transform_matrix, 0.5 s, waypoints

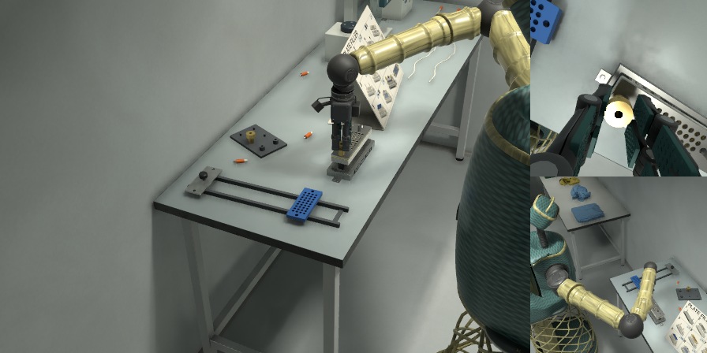R 615 -326 119, 0 0 -100, 27 -96 0, 27. Base. Camera 13 1145 1140, 41 -70 -58, -88 -47 -5
matrix: 0.964 0.267 -0.001 0.615 0.267 -0.964 0.001 -0.326 -0.001 -0.001 -1.000 0.119; gripper: 0.027
base: 0.000 0.000 0.000

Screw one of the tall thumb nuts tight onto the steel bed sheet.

matrix: 0.774 -0.634 0.000 0.615 -0.634 -0.774 0.002 -0.326 -0.002 -0.001 -1.000 0.120; gripper: 0.015
